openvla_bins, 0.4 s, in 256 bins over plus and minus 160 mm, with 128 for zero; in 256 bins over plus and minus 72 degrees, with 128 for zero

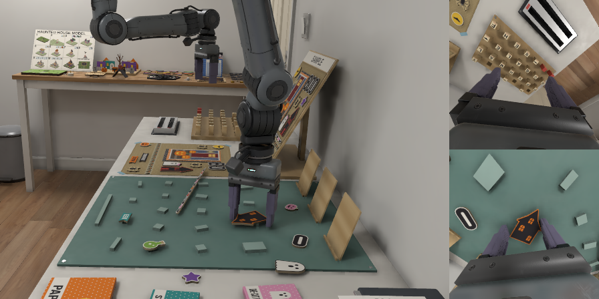R 56 136 919, -4 96 29, -94 -14 31, 66. L -69 -262 1641, -4 96 29, -53 -27 81, 94. Base. Camera 1214, 4 -96 -29

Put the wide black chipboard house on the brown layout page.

128 119 125 128 128 128 173 128 128 128 128 128 128 255 128 128 128
